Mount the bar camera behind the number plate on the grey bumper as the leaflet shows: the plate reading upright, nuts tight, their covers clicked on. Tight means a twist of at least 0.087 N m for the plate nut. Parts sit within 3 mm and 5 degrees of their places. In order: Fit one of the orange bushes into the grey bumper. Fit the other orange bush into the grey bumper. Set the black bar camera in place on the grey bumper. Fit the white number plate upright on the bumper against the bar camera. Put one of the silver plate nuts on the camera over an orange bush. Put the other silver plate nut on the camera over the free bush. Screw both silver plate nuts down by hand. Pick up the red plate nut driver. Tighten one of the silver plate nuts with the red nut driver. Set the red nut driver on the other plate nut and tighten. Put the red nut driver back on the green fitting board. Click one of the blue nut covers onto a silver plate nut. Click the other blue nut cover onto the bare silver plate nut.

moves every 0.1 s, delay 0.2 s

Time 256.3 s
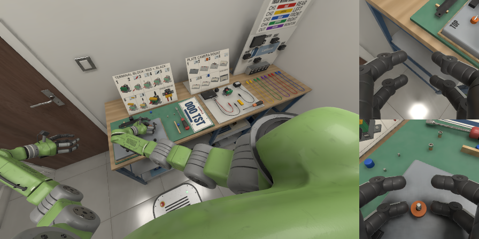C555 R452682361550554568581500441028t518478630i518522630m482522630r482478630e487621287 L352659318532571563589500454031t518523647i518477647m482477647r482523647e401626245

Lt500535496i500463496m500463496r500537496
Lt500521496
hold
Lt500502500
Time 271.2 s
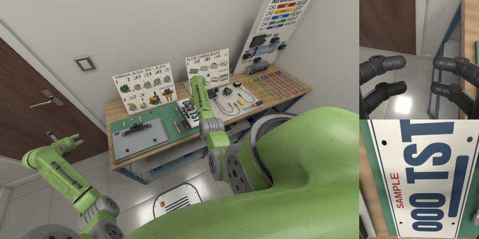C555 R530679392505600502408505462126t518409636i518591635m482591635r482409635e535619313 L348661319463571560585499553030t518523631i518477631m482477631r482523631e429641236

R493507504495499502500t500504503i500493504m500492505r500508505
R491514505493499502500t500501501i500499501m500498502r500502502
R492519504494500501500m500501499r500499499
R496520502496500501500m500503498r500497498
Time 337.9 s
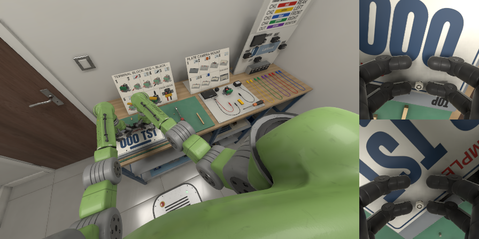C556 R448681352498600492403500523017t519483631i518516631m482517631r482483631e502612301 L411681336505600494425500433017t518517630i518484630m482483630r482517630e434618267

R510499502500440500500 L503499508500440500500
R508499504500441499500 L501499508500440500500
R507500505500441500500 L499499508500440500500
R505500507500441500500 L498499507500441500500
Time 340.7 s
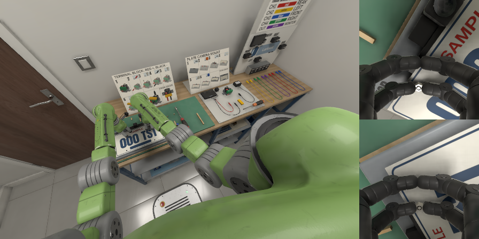C555 R453682357508600499490500400000t519492631i518505630m482512630r482489630e501618301 L410682343506600507576500435000t518507630i518495630m482489630r482511630e434613266

R495500492499560500500 L503500491500559500500
R494500494499559499500 L501500490500560500500
R493500495500559499500 L499500490500560500500
R492500497500560500500e500495502 L497501491500560500500
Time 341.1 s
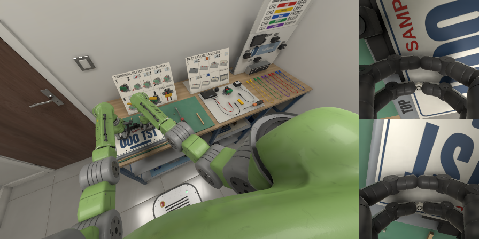C555 R451682353505600493419500442000t519492631i518505630m482512630r482489630e501614302 L412682340508600500502500400000t518507630i518495630m482489630r482511630e433615267

R492500499500560500500e501496501 L496501492499559500500
R492500501500560500500i500497498e500496502 L495500493499560500500e499503504
R493501503500560500500 L493500495499560500500
R494501505500559500500 L492500496500560500500
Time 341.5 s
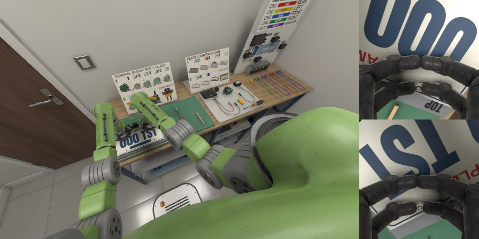C555 R447681353498600491403500523000t519492631i518505630m482512630r482489630e501610302 L410681336506600494426500433000t518507630i518495630m482489630r482511630e433617267

R495500506500560501500 L492501498500560500500
R496500507500560501500e501501500 L492501500500560500500e500504502
R498501508500560500500t500501499i500498499 L492500502500559501500
R500501508500559500500 L493500503500559501500
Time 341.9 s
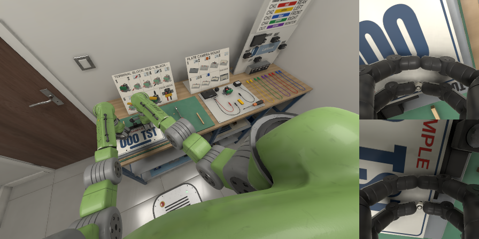C555 R444681355492600496452500588000t519492631i518505630m482512630r482489630e501608302 L407681335500600492401500511000t518507630i518495630m482489630r482511630e434619267

R502501508500559500500 L494501505500560501500
R504500508500560500500 L495501507500560500500
R505500507500560500500 L497501507500560500500
R507501506501560500500 L499501508500560501500
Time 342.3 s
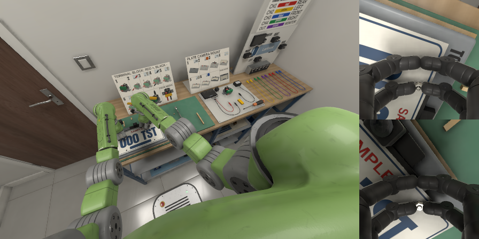C555 R444681359492600502534501594000t519492630i518505630m482512629r482489630e502607302 L403681337493600495443500582000t518507630i518495630m482489630r482511630e434622267

R507501505501556500500 L501500508500556501500
R506501502501536500500 L501500505500536501500
R503500500500514500500 L501500501501515500500
R502499499t500499499i500501499m500499500r500501500 L501499499t500502499i500499499m500501499r500499499
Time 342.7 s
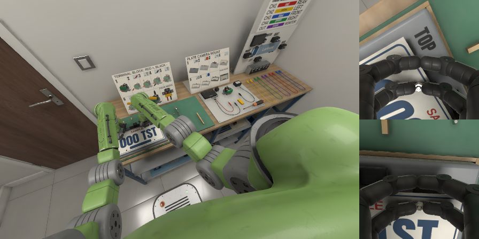C555 R446681362496600507591500541000t519492630i518505630m482512629r482489629e501603302 L403681341492600501519501598000t518507630i518495630m482488630r482511630e434625267

R501498499500500500500t500494500i500508500m500503501r500497501 Lt500506500i500493500m500498500r500503500
Rt500491501i500512500m500505501r500495501 L501498499t500508500i500490500m500495500r500505500
Rt500492501r500495501 L501498499t500507501i500490501m500495501r500505501
Rm500504500
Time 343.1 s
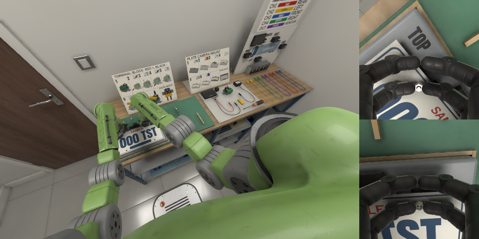C556 R447681361497600507593500536004t519489630i518509630m482513630r482487630e501603301 L403681340492600502525500597004t518511630i518491630m482488630r482512630e434625266

R501499499500496500500m500502500r500497500 L500499499500496500500i500497500
R498499497500476500500t500501499 L500499496500476500500
R495499496500455500500t500501500 L501499492500455500500
R494499493500443500500i500499500m500499500r500501500 L503499490500443500500
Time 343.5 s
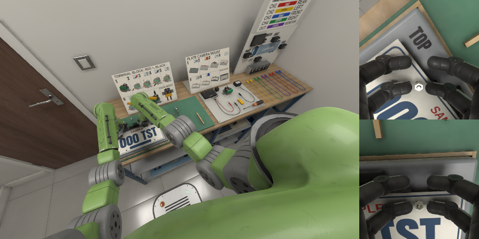C556 R447681361497600507592500540018t519482631i518517630m482517630r482483631e501603301 L403681340492600502520500598017t518517631i518483631m482484631r482516631e434625266

R496499492500441501500r500501500 L504499491500440500500
R498499491500440501500 L505499492499440500500
R499500491500440501500 L507499493499440500500
R501499490500440500500 L508499494500440500500
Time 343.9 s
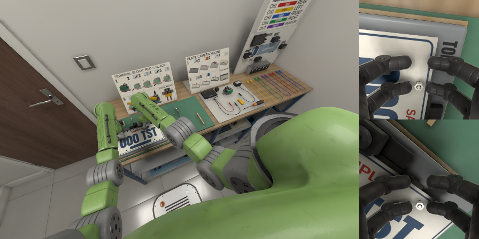C556 R444681358492600503535500593017t519483631i518516630m482516630r482483630e502605301 L404681337493600496443500582017t518517631i518483630m482483631r482516631e434623266

R503499491500441500500 L509499496500441500500
R505499491500441500500 L509499498500441500500
R506499492500441501500 L510499499500440500500
R508500493499440500500 L510500501500440499500
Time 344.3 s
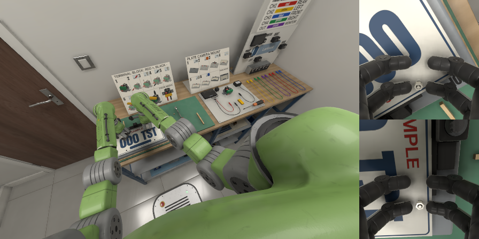C556 R445681355493600496453500588017t519483631i518516630m482516630r482483630e502607301 L407681335499600492401500512017t518517631i518483630m482483631r482516631e434618267

R509500495499440500500 L509499503500440499500
R509499497500440500500 L507499505500441500500
R509500498500441500500 L506499506500441500500
R510499500500441500500 L505499507500440500500
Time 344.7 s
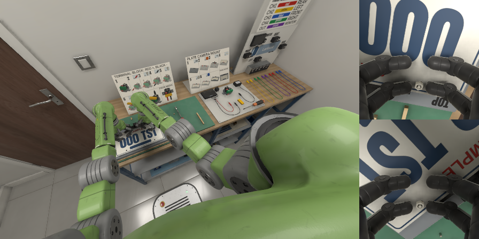C556 R448681353498600491403500523017t519483631i518516630m482516630r482483630e501609302 L410681336506600493425500433017t518517631i518483630m482483631r482516631e434614267

R509499502500440500500 L503499507500440500500
R509500504500440500500 L501500507500440500500
R507499505500440500500 L500500508501441500500
R506499506500441500500 L498499507501441500500
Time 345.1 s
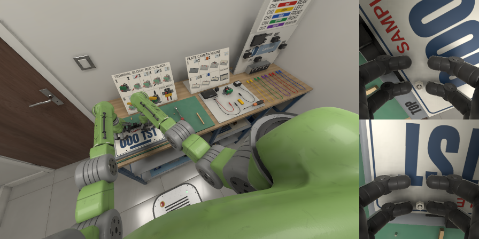C556 R451681353505600493418500442017t519483631i518516630m482516630r482483630e501611302 L412681339508600499501499400017t518517631i518483630m482483631r482516631e433610267

R504499507500441500500 L496499506501441500500
R503500508500440500500 L494499505500440500500
R500500508500440500500 L493499504500440500500
R498500508501440501500 L493499502500440500500
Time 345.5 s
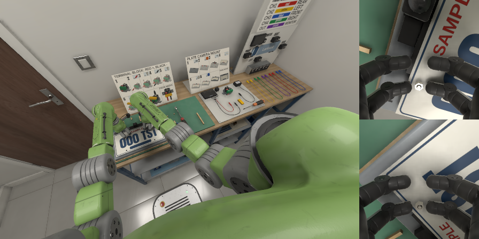C556 R453681356509600498489499401017t519483631i518516630m482516630r482483630e501615301 L410681343506600506575500434017t518517631i518483630m482483631r482516631e434607267

R497499507501441501500 L492499500501441500500
R496499505500441500500 L492499498501441500500
R495499504500444500500t500503499i500498500m500498500r500502500 L493500497500444500500t500496500i500503500m500503500r500497500
R496500502501464501500t500505499i500495500m500495500r500505500 L496501498500464500500t500494500i500505500m500505500r500495500
